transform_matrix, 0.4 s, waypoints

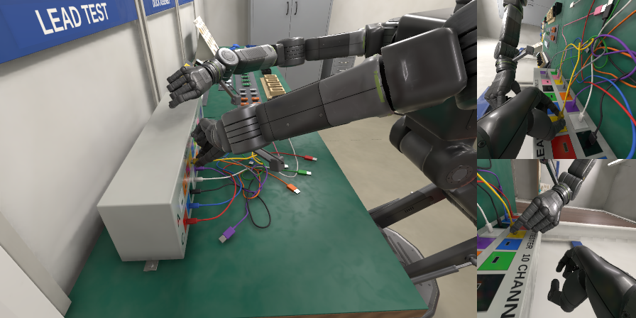R 726 39 195, 84 33 -42, -17 91 37, 6, tips 17 31 106, 18 62 108, 6 43 74, -10 40 66, -21 39 59. L 653 129 99, 67 -15 -73, 12 99 -9, 1, tips 19 -37 123, 16 -60 126, 7 -45 63, -10 -43 55, -22 -42 51. Base. Camera 572 622 431, -2 -83 -56, -100 4 -2
right matrix: -0.510 -0.173 0.842 0.726 0.241 0.911 0.333 0.039 -0.826 0.373 -0.423 0.195; gripper: 0.006; thumb: 0.017 0.031 0.106; index: 0.018 0.062 0.108; middle: 0.006 0.043 0.074; ring: -0.010 0.040 0.066; little: -0.021 0.039 0.059
left matrix: -0.735 0.125 0.667 0.653 0.034 0.989 -0.147 0.129 -0.677 -0.085 -0.731 0.099; gripper: 0.001; thumb: 0.019 -0.037 0.123; index: 0.016 -0.060 0.126; middle: 0.007 -0.045 0.063; ring: -0.010 -0.043 0.055; little: -0.022 -0.042 0.051
base: 0.000 0.000 0.000

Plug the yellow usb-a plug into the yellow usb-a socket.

right matrix: -0.512 -0.173 0.842 0.728 0.241 0.911 0.334 0.038 -0.825 0.374 -0.424 0.194; thumb: 0.017 0.031 0.107; middle: 0.006 0.043 0.073
left matrix: -0.734 0.123 0.668 0.653 0.032 0.989 -0.146 0.131 -0.679 -0.086 -0.729 0.098; gripper: 0.000; thumb: 0.019 -0.069 0.107; index: 0.023 -0.024 0.106; little: -0.021 -0.042 0.051
